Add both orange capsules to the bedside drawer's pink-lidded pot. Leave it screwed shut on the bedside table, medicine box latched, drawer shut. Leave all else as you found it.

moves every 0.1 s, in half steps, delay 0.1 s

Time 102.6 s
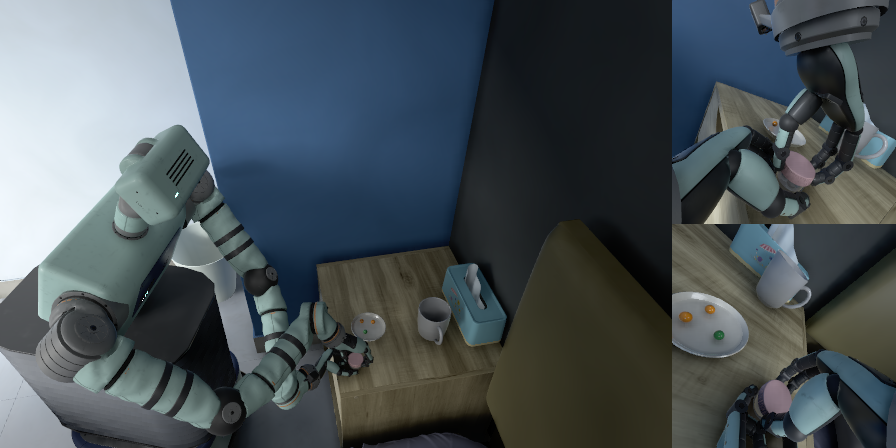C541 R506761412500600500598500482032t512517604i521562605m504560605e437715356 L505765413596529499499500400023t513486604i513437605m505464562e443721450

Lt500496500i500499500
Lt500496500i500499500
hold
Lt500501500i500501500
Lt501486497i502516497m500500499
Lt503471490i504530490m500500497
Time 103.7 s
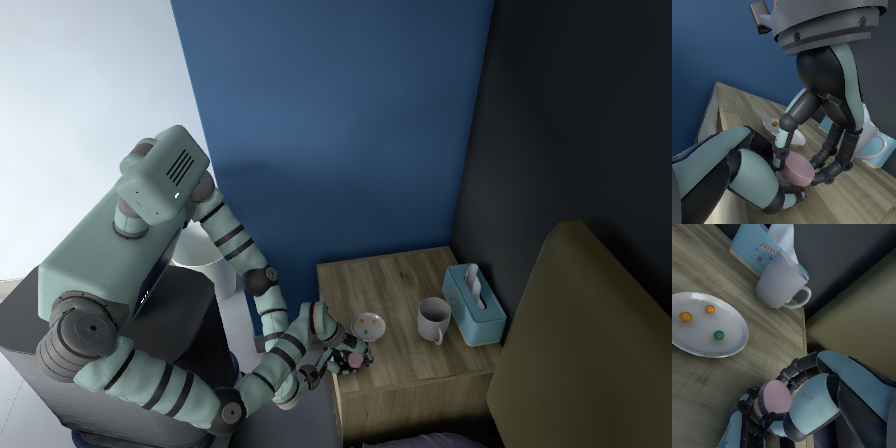C541 R506761412500600500598500482032t512517604i520562605m504560605e437715356 L505765413596529499499500400015t513479604i514439605m505463558e443720449

hold
hold
R496508499500494500500 Lm500500498
R496508499500484500500
R498508498500476502500
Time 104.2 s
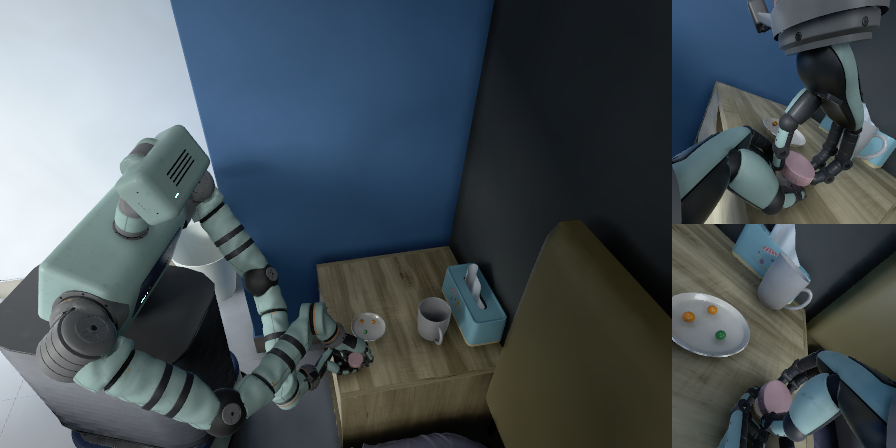C541 R506761413501600500599499486032t513517604i519562605m504561605e437715356 L505765413596529499499500400015t513479604i514439605m505463555e443721450

R498508498500472502500 L496496503m500499498
R498508498500468500500
R498508500500468500500e509484475
R498508500500468502500t500540482m501483493 L496496501
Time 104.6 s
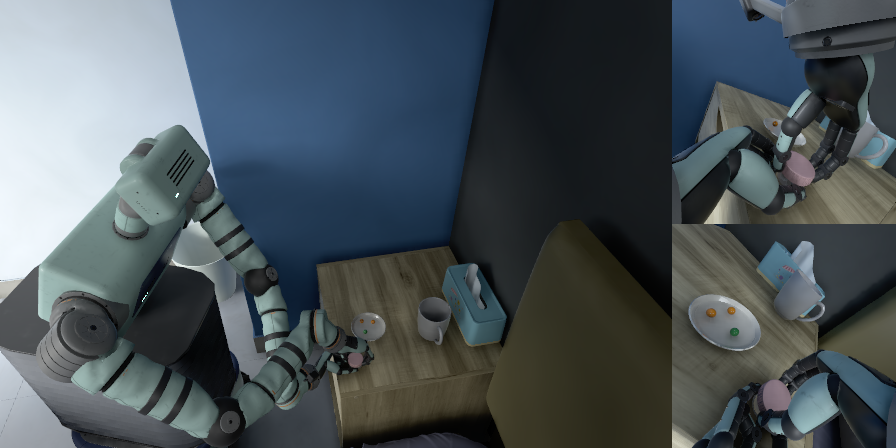C541 R506761412501600501599499511031t518516604i517562605m503559605e439712349 L505765413596529500500500400016t513479604i514439605m505462553e443721450

R498508500500466502500
R496508503500468500500t495540483m501485494
R496508503500470500500
R496508503500470500500t492539483i501477493
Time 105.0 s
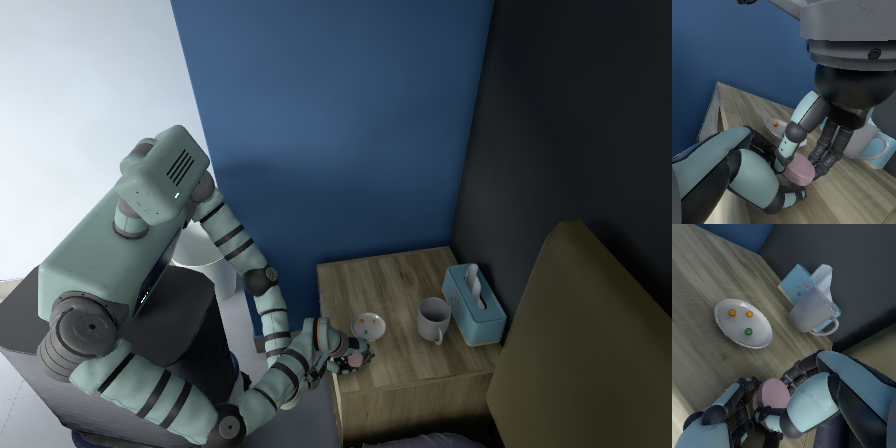C541 R506761412500600501594499533030t522517604i516563605m503557604e440709344 L504765413596529500500500400016t514479604i513439605m505462553e443721450

R498508502498472500500t491539482m502486494
R496508503498482502500t489539482
R496506503500492502500
Rt487539482m501487495
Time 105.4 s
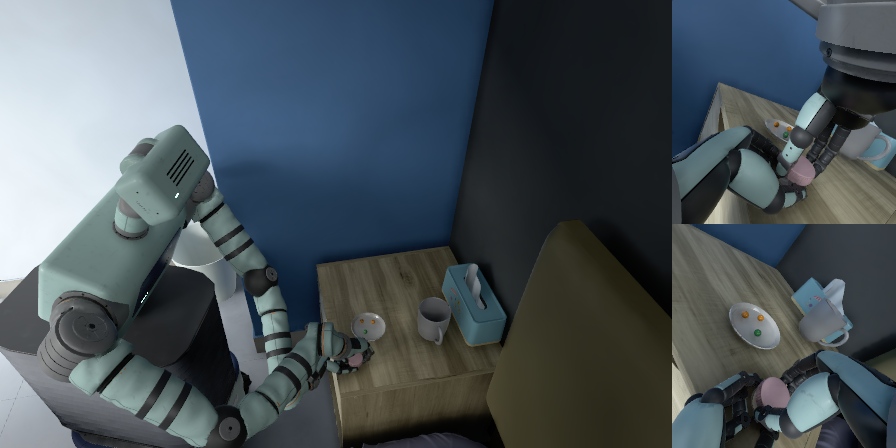C541 R506761412500600501590500543030t522517604i517562605m504557604e441707343 L504765413596529501501500400016t514479604i513439605m505462553e443720449

hold
R494506503500494500500
R496506503500484500500t487540481
R497506505498476500500
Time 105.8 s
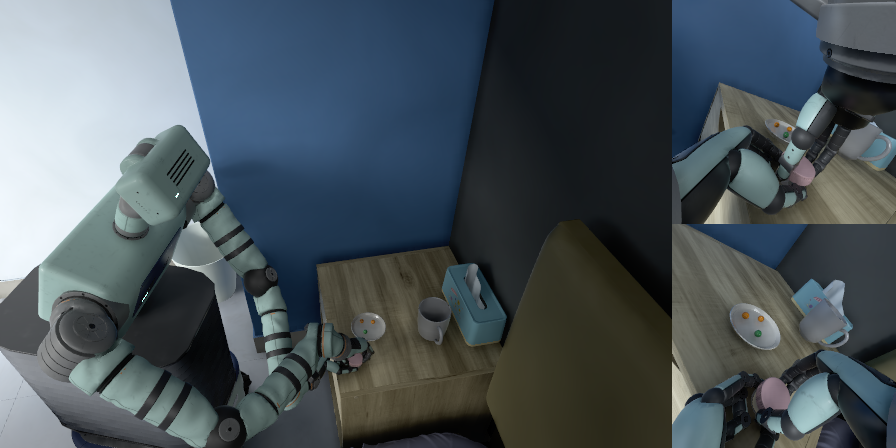C541 R506761412500600501588499547031t518516604i518562605m504558604e441707342 L504765413596529501501500400016t514480604i513439605m505462553e443720449

R496506503498482500500
R498506500t493540483i500478494
Rt500538484i499480494m500482493
hold
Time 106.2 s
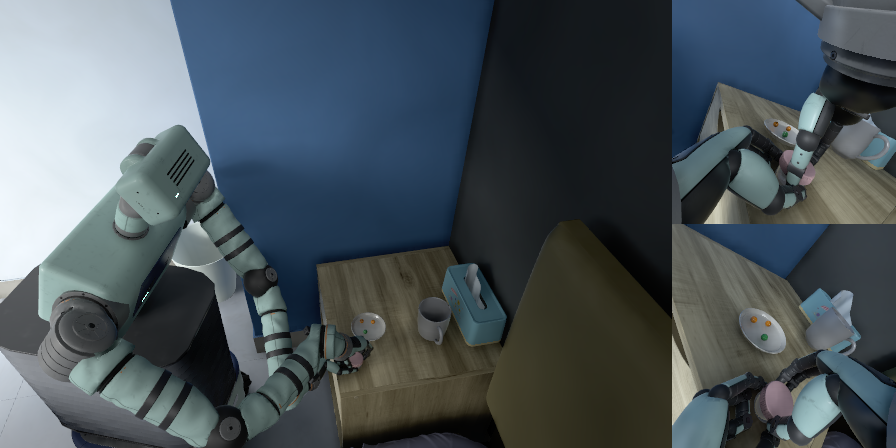C541 R506761413500600501585499553030t505518603i521560605m506561605e441706342 L504765413596529501501500400016t513479604i514439605m505462553e443720449

R499508496498496500500t505534487i496484495m499483494 Lt505464484i505535484
R496504499498490500500t507527492i496488497m499487496 Lt503471489i503529489
R494502501498480500500t507521495i497491498m499489497 Lt503476492i503524492
R496500501500452502500t508518497i498492499m499490498 L496494503t502480494i501520494
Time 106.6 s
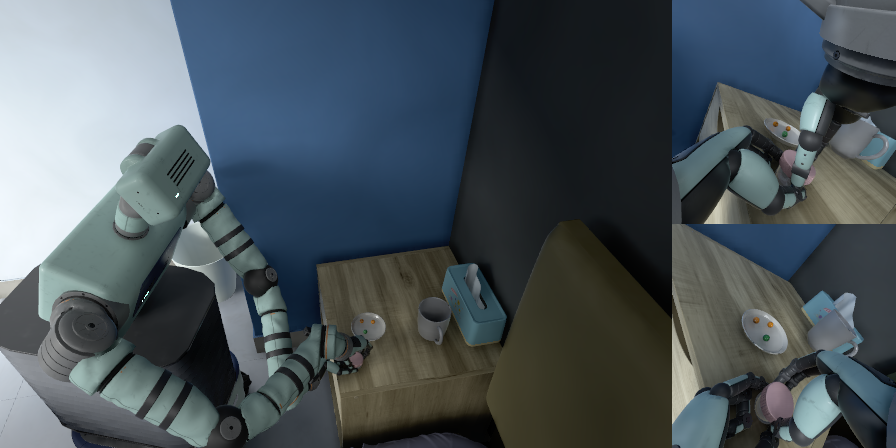C541 R505761413500600500581500559031t502518603i521560605m507562605e442705342 L504765413596529500500500400017t514480604i516439605m505462553e443721449

R496498501500422502500t508516498i498493499m499491498 Lt501483495i498518495
R498496498500410500500t506513499i498494499m499494499 Lt501487497i500514497
R498498500500406500500t503511499i498495499m500495499 Lt502487497
R498498500500404500500
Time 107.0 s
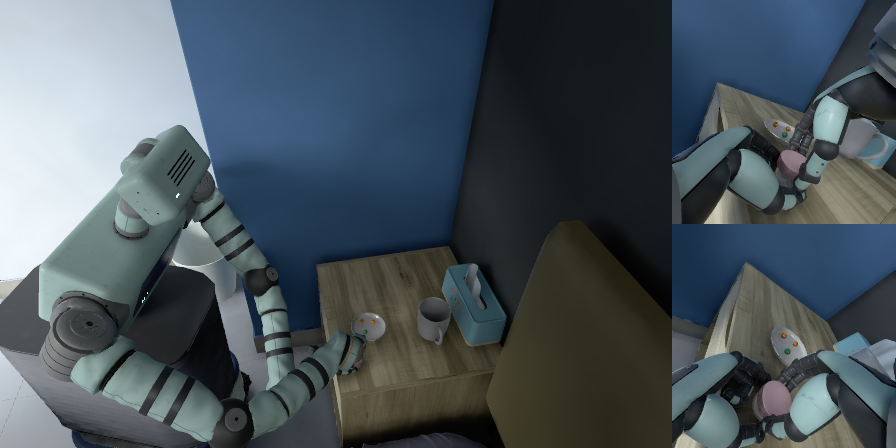C541 R505760413499600499531501595033t511516605i520562605m506561605e446699345 L504764413596529500500500400017t513480604i512438605m505462553e443721450

R498496502502412500500t499509498i499495499m500497499 Lt502487497i502514497
R494496503502446500500t501503500i500498500m500499500 Lt501490498i501511498
R494496503500480500500t501500500i501501500m500501500 Lt500489498i502511498
R496496501t501500500i501502500m500502500 Lt500488498i502512498
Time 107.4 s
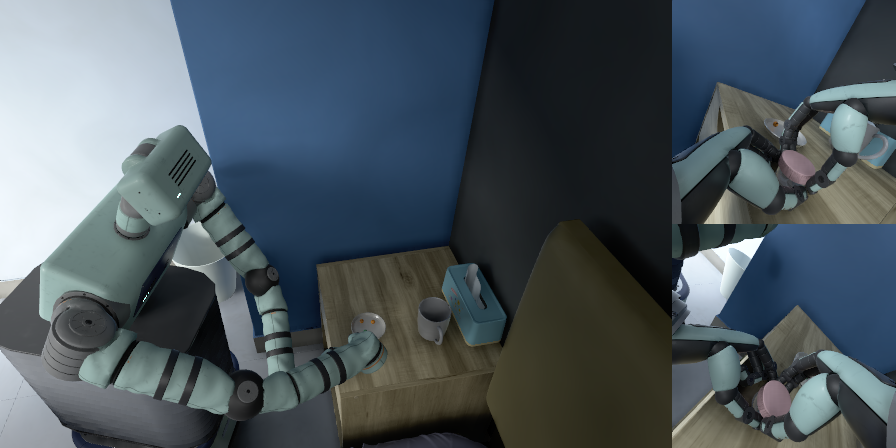C541 R506760413500600500489499599035t510514605i519562605m506561605e449698356 L504765413596529500500500400018t514481604i512439605m505462553e443721450

Rt501499500i501503500m500502500
Rt500499500i501504500m500503500 Li502511498
Rt501495500i501508501m500506500
Rt501495500i501510501m500506500
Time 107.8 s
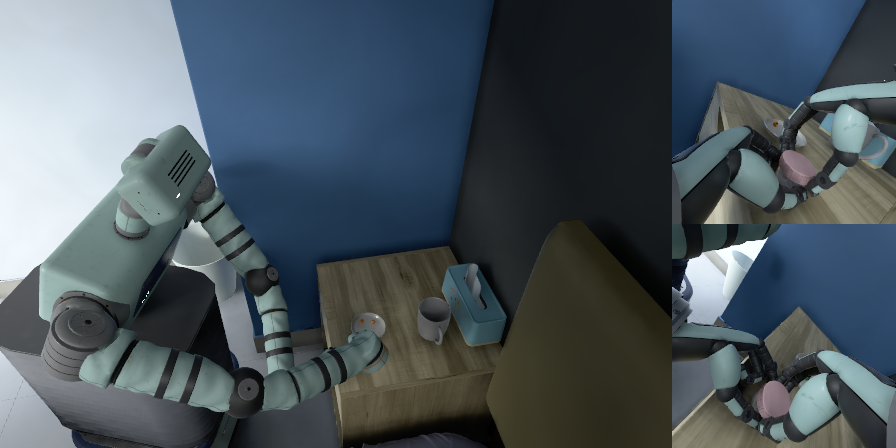C541 R506760413500600500488500599040t511512605i520563605m506565606e449698357 L504765413596529500500500400018t513481605i512438605m505462553e443721450

Rt501497500i501511500
Ri501511500
R496498501500508500500t501501500i501511500 Lt500490498
R496496501498542500500i501511500
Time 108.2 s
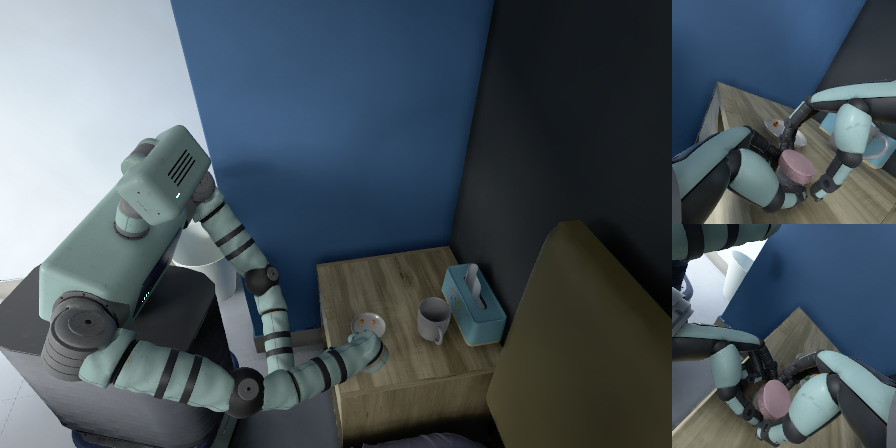C541 R506760413500600500489500599046t512509605i520567605m506569606e449698357 L504765413596529499500500400017t514480605i512437605m505462553e443721450

R496494503498578500500i501510499
R496494501500594498500i500500499 Lt499492498i501511498
R496494501502596498500i500494500 Lt500495499i501507499
R494496503502596500500 Lm500501501
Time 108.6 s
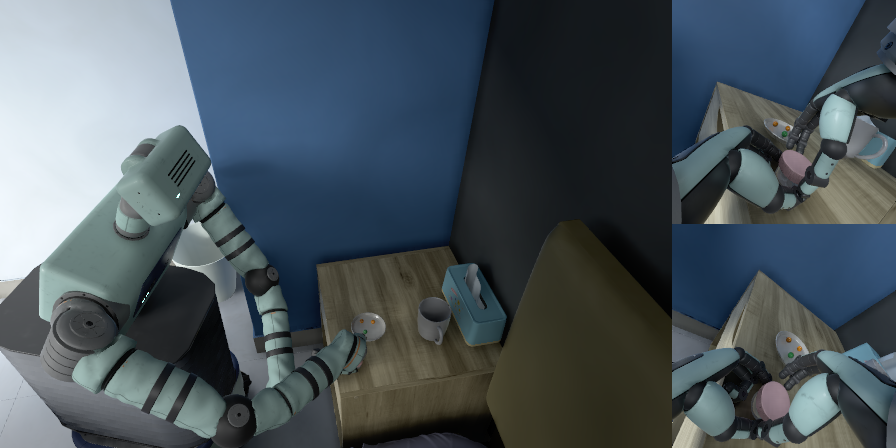C541 R506759413500600498545502589050t511509605i520575605m506569606e446698344 L504765412596529499499500400018t512480605i513438605m505462553e443721450

R493498505502596500500t503500500i500495501 L498496502t502494499i501508499
R496498503502598498500t503499500 Lt502492499i501509499
R498496502501598496500 Lt501495499i500506499m500500501
R498496502501598496500 Li500505499
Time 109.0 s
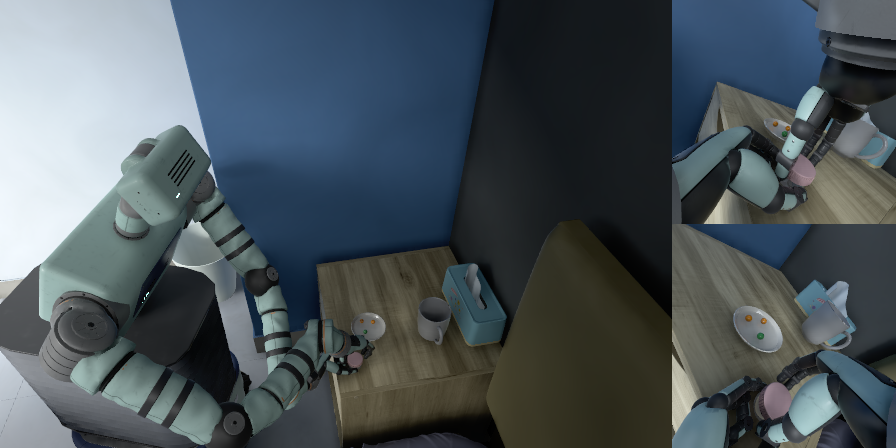C541 R505760413499600500596501528047t513510605i520569606m506569606e442705345 L504765412596529499499500400018t513481605i513438605m505463554e443721450

R500498502500598498500t499500500 Lm500500502
R500498502500598498500t499500500e490530590
R498498502497592496500t499502500i500497500m500497500
R496496503497556496500t500505500i500495500m500495500
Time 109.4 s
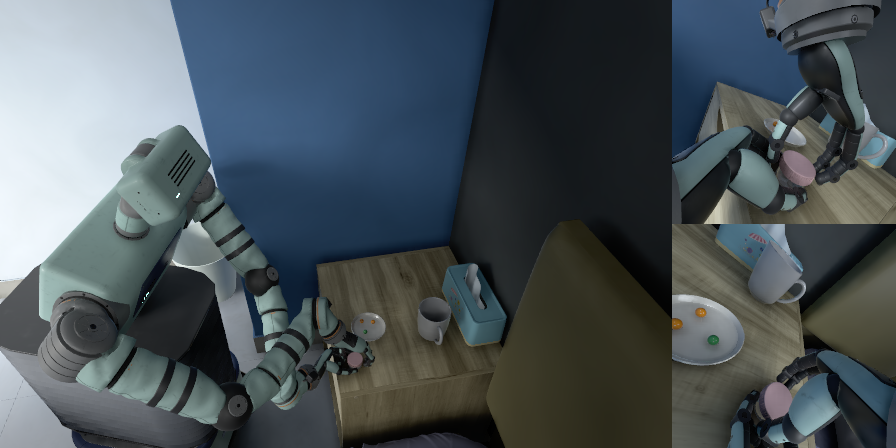C541 R505760413499600501594502465047t513509605i520569606m506569606e440712357 L504765413596529499499500400018t513481605i513438605m505463556e443721450

R496496503497520496500m500495500
Rt500505500i500494500m500494500
Rt500504500i500493500m500494500
Rt500504500i499498500m500500499
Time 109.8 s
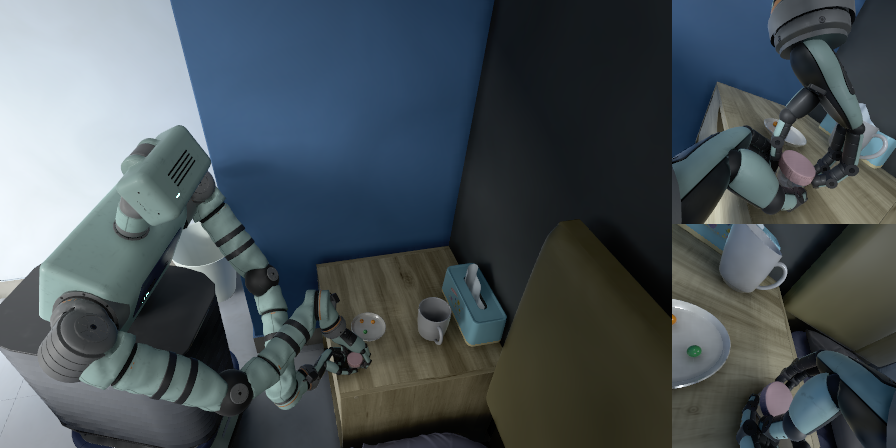C541 R505760413500600500586500450037t513514605i521564606m506564606e439713365 L504765413596529499499500400018t513481605i513438605m505463556e443721450

Rt500503499i499498499m500498499
Rt501507499i499496499m500496499 Lt501493499i501507499
Rt501511498i499493498m499493498 Lt500493499i501508499m500500499
hold
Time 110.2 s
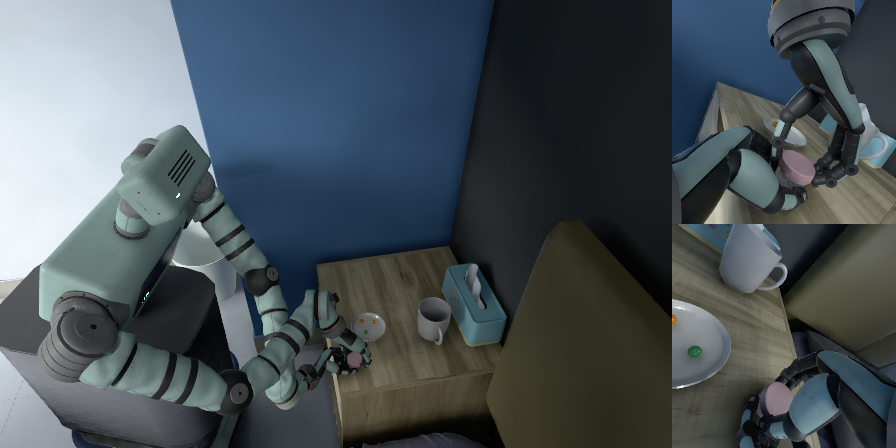C541 R505760413500600500586500450035t513515604i520563606m506563605e439713365 L504765413596529499499500400018t513481605i513438605m505463556e443721450

R498494500502494500500i499493499
R498494500502460500500t501511498m500494499 Lt500492499i501509499m500500499
R498496500500422500500e515476421 Lt500491498i501510498m500500498
R498496500500406500500t500511498 Lt500490498i501511498
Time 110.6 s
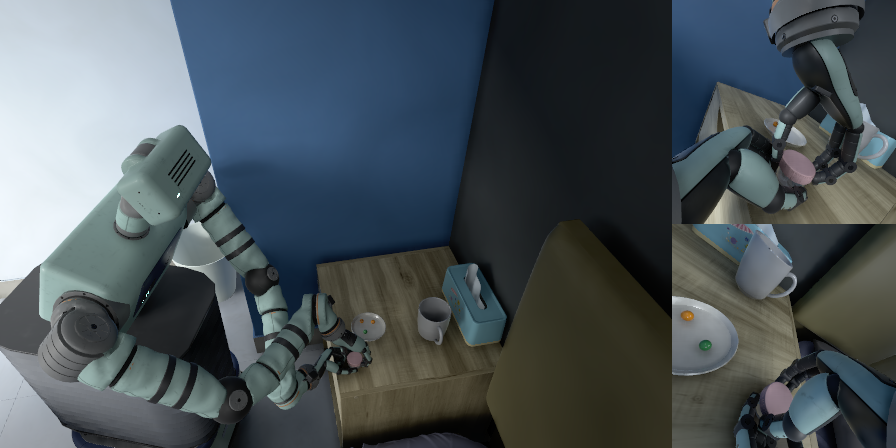C541 R505760414500600500595500469034t513515604i520562606m505563605e439713361 L504765413596529499499500400017t513480605i513438605m505463555e443721450

R498496500500404502500 Li501512498
R498494500502402502500 Lt500489498
R498494500502402502500e521450449 Lm500499500
R498496498502404502500
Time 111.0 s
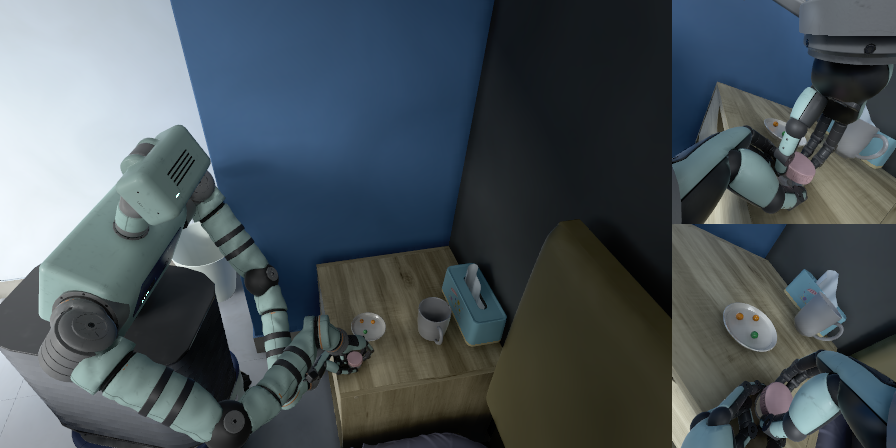C541 R505760414499600499591501541034t513515604i520562606m505563605e442705344 L504765413596529500499500400017t513480605i512438605m505463553e443721450

R500496498502404502500
R502494498502404500500
R502494500502404500500t499511499
R500494502502404502500 Lt501491497i501510498
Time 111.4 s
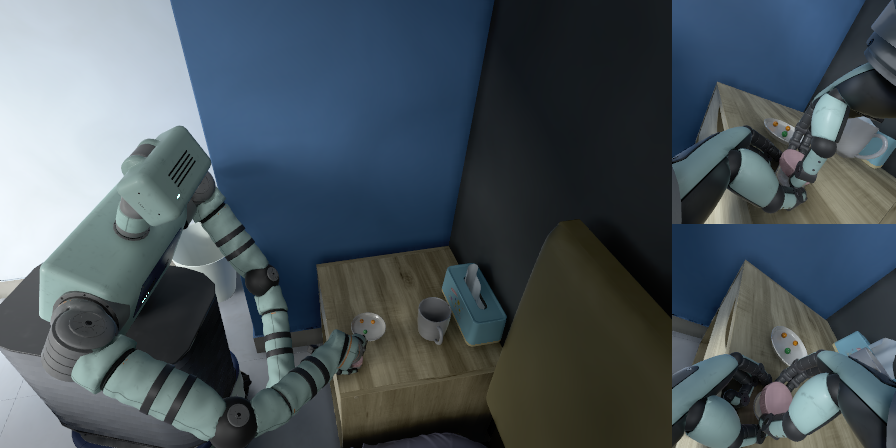C541 R505760413500600499531501595034t514515604i520562606m505563605e448696344 L504765412596529500499500400018t512481605i513439605m505462553e443721450

R498494502502410502500 Lt501489497i501511498
R496488503502444500500t497511498 Lt500493498i501507499
R494482503502480500500 Lt500494499i501506499
Lt499493499i501508499m500501501
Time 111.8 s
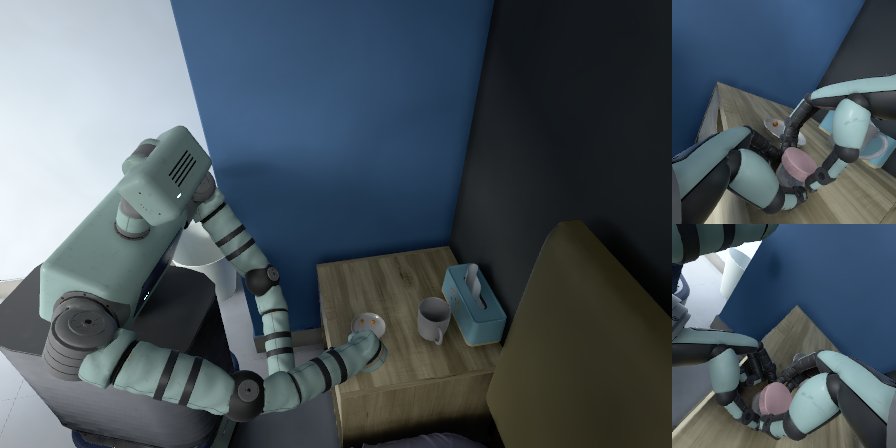C541 R505758413500600501489499599034t512515605i520561606m505562605e450696355 L504765413596529499499500400018t513481604i513438606m505462553e443721450

Lt499492498i501509498
Lt500491498i501510498m501500500
Rt502512498i500495499
Lt501490498
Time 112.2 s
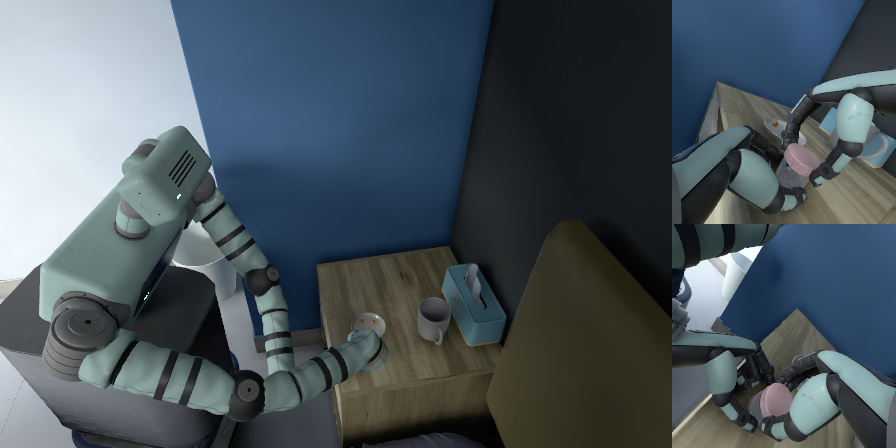C541 R505758413500600501488499599034t510515605i520561606m505562605e450696355 L504765413596529499499500400018t513481604i513439605m506462554e443721450

Lm500500499
R496494501
Lt501489498
Li501510498
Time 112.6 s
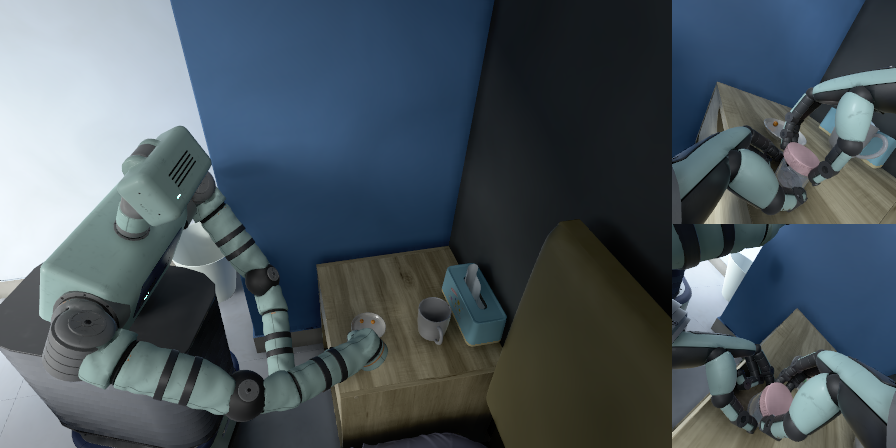C541 R505758413500600500488499599034t511515605i521561605m505562605e450696354 L504765413596529499499500400018t513481604i513439605m506462553e443721450

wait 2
R498482498 Li501511498
R498468498498502500500 Lt501488498
R501460496498514500500
R507458493500526500500 Lt501491498i501508498
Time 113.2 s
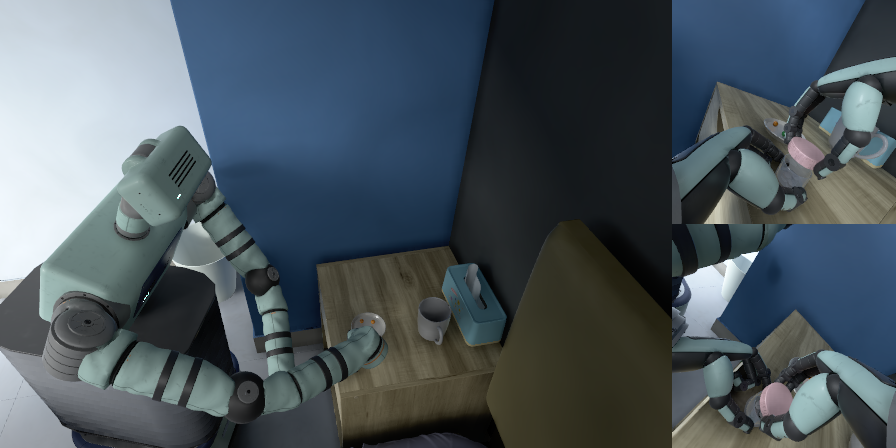C541 R505754413500600500491500600034t511515605i521561605m505562605e451694351 L504765413596529499499500400018t513481605i513439605m506462553e443721450

R510462488502538500500 Lt500497499i500503499
R514464486502548500500 Lt500501500i500499500
R516466484500552500500 Lt500502500i500499500
R516466486500552500500e501470467 Lt500502500i500498500
